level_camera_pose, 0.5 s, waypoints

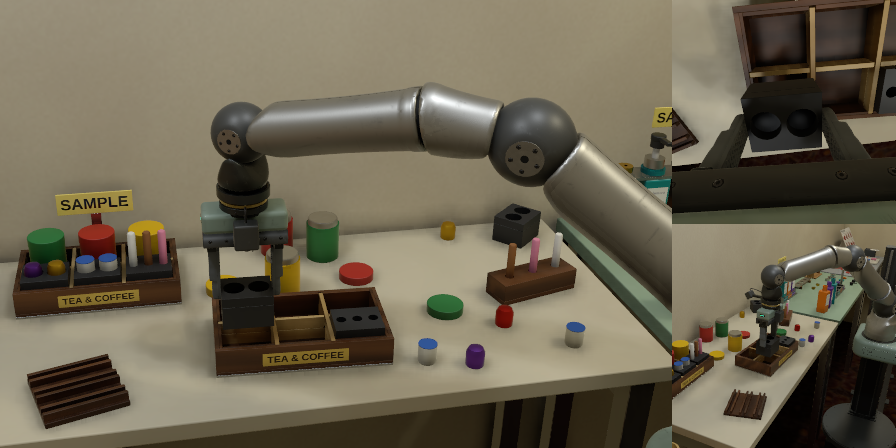R -112 634 1103, 0 100 0, 99 0 16, 69. Camera 1573, 1 44 90, 100 -2 0
R472658526500600500599500516069

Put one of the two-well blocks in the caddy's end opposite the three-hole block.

R472663525500600500599500515060
